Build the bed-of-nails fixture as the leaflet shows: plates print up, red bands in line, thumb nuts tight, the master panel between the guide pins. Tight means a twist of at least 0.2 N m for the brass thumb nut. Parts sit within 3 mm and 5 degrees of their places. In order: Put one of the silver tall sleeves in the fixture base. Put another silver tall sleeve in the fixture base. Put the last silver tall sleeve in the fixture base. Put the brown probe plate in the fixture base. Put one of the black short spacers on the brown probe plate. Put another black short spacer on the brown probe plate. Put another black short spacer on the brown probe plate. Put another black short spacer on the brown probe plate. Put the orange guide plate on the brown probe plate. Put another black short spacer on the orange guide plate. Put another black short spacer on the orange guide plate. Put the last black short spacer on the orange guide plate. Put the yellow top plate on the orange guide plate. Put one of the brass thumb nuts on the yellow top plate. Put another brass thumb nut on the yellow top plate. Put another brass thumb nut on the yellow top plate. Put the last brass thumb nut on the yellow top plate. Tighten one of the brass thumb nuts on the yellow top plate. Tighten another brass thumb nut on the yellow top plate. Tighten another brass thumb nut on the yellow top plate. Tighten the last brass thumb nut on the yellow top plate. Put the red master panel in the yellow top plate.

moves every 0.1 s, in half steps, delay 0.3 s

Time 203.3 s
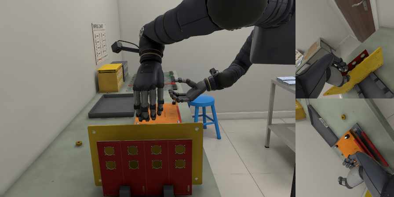C517 R526565506406466493466591523040t515520624i521575625m504574625r487575622l472577610e617557567 L496555399500600500516500599017t515469624i521437626m504437626r488437622l472435609e538492356

hold
hold
R498502490e490500491 L501514497502498499500
R494506476 L498532495502496499500
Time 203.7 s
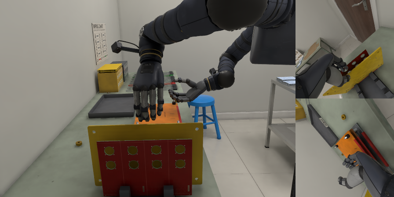C517 R526564506406466493466591523040t515520624i521575625m504574625r487575622l472577610e606548572 L496555399500600500516500599017t515469624i521437626m504437626r488437622l472435609e538492356

R489512457 L498544495
R487516447 L499546498t500496500i500506500m500505500r500505500l500504500
R489514455 L500536500t500495500i500507500m500506500r500506500l500505500
R493508470 L501520502t500495500i500507499m500506499r500506500l500505500
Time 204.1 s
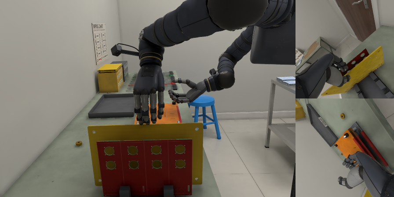C517 R525565503406466493466591523040t515520624i521575625m504574625r487575622l472577610e604549570 L496559398500600500514500599017t515469624i521437626m504437626r488437622l472435609e538492356

R499504487 L503508501t500495500i500507499m500506499r500506499l500505500
R501502497 Lt500495500i500506500m500506500r500506499l500505500
Lt500495500i500505500r500505500l500505500
Lt500492497i499505498m500501499r500505500l501507500
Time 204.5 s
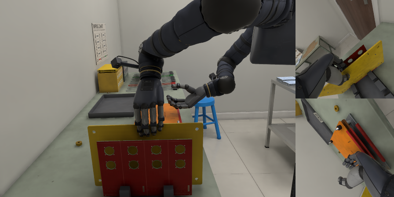C517 R523568493406466493466591523040t515520624i521575625m504574625r487575622l472577610e601553561 L495566398500600500514499599007t515465624i521443626m504442626r488442622l472439609e536493358

Lt502476489i498514493m500505496r500504500
Lt505462478i498522488m500509494
Lt506459474i498525486m501510494r501507497l500501500
L501498502t506460475i499526486m501511494r502508496l500501500
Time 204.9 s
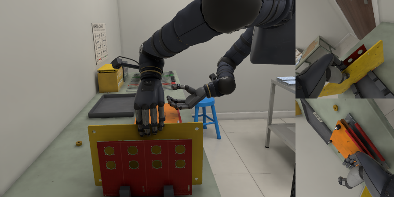C517 R523568493406467493466591523040t515520624i521575625m504574625r487575622l472577610e600553560 L495567398500600500514500599001t516462625i521446626m504447626r488449622l472446609e536493358

hold
L500496500
L500488500
L500478500
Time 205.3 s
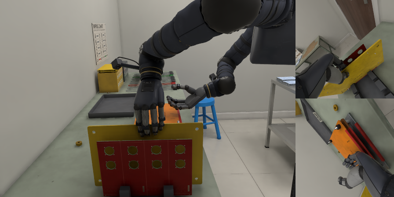C517 R523568493406467493466591523040t515520624i521575625m504574625r487575622l472577610e600553560 L495567398500600500514500599000t516459624i521447626m505448624r488450622l473450609e536493358

L501470502
L502460504500500500500
L500438515500506496500
L498422529501514493500
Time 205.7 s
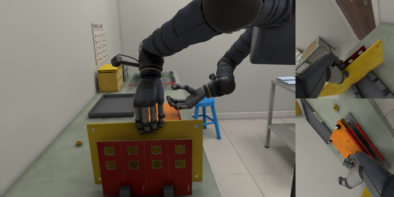C517 R523568493406467493466591523040t515520624i521575625m504574625r487575622l472577610e600553560 L495564398500600500515500599000t516459624i521447626m504448624r488450622l473450609e537493357

L497434543500518491500t504461476m501510495
L497454547500520489500
Re499500498 L495464548501522488500i498528485m500508496r500503498e466478526
L495462553502524486500e466466531
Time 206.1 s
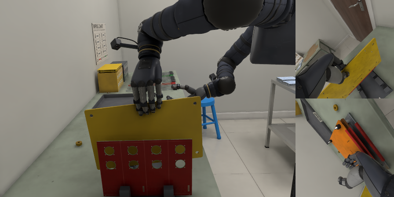C517 R523568493406467493466591523040t515520624i521575625m504574625r487575622l472577610e600553560 L495551402504600501522498598000t517459623i521445626m504449624r488452621l473450609e537492357

L495450563503532483500e462462537
L496446574506538480500e461462541
L494446575508540479500
L494448570510540478500
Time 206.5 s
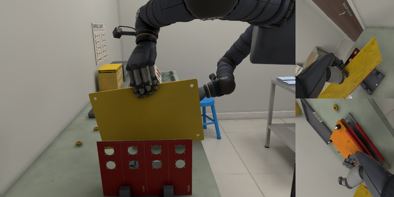C517 R523568493406467493466591523040t515520624i521575625m504574625r487575622l472577610e600553560 L495543414514599500539495592000t517459623i521446626m504448624r488452621l473450609e530487363

L495452568512540477500
L494454566514540476500t502462477
L495456568516538477500e480464538
L496462570516536477500e481464537
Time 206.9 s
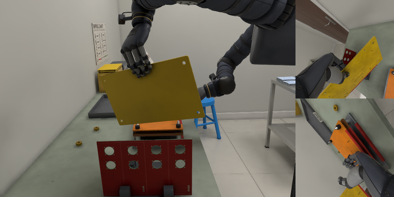C517 R523568493406467493466591523040t515520624i521575625m504574625r487575622l472577610e600553560 L494531430530595499563481575000t517459623i521446626m503448624r488452621l473450609e522480372

L496472574518536477500e479474542
L495484577521536478500e477486546
L494496579521536479500e475498546
L495506581523534477500e474500551
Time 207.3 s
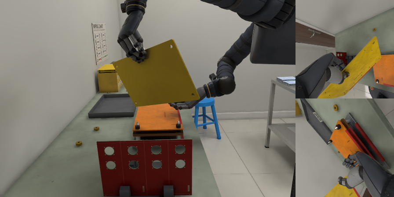C517 R523568493406467493466591523040t515520624i521575625m504574625r487575622l472577610e600553560 L494523445546589498577461551000t517459623i521446626m503448624r488452621l473450609e517473381

L494512584524532476500
L493512588527530477500
L496514594527530477500
L495516596528528479500t501461477
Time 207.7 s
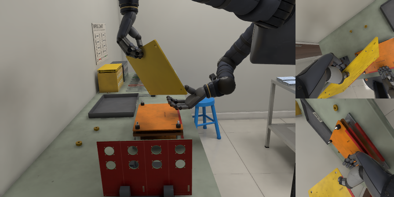C517 R523568493406467493466591523040t515520624i521575625m504574625r487575622l472577610e600553560 L493523463560580497578442522000t517459624i521446626m503448624r488452621l473450609e511471392

L494516595526524480500
L496514580521518484500
L498510555513510490500
L500504529508504494500
